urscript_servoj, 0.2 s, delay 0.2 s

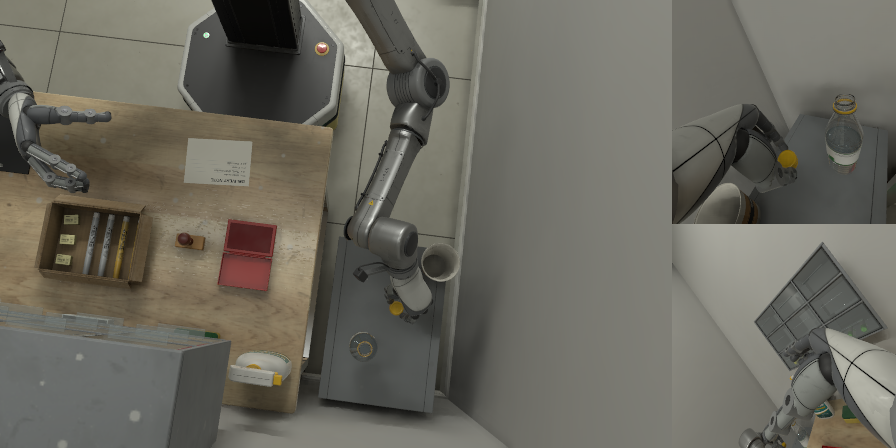R joints 42 53 -18 118 -106 29 -106, 564 -52 592, 4 99 -14, 95 0 31, 104, tips 9 -10 133, 25 112 135, 7 113 135, -11 113 131. L joints 30 42 -20 80 19 -69 74, 744 493 165, 20 -17 -96, -65 -76 0, 15, tips 15 -29 134, 17 -72 135, 7 -48 69, -11 -46 61. Torso joints 672. Camera 777 378 1495, -15 -3 -99, -13 99 -1
servoj([0.7279, 0.9185, -0.3067, 2.0537, -1.8539, 0.5082, -1.8459]) # right
rq_move(0) # right
set_thumb([0.009, -0.010, 0.133]) # right
set_index([0.025, 0.112, 0.135]) # right
set_middle([0.007, 0.113, 0.135]) # right
set_ring([-0.011, 0.113, 0.131]) # right
servoj([0.5193, 0.7382, -0.3496, 1.3930, 0.3332, -1.2111, 1.2978]) # left
rq_move(218) # left
set_thumb([0.015, -0.029, 0.134]) # left
set_index([0.017, -0.072, 0.135]) # left
set_middle([0.007, -0.048, 0.069]) # left
set_ring([-0.011, -0.046, 0.061]) # left
set_torso([0.672])

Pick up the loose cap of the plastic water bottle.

servoj([0.7284, 0.9190, -0.3062, 2.0540, -1.8541, 0.5089, -1.8451]) # right
servoj([0.4624, 0.7613, -0.3303, 1.5704, 0.3504, -1.2940, 1.2893]) # left
rq_move(254) # left
set_thumb([0.015, -0.039, 0.132]) # left
set_index([0.018, -0.062, 0.133]) # left
set_ring([-0.011, -0.045, 0.061]) # left
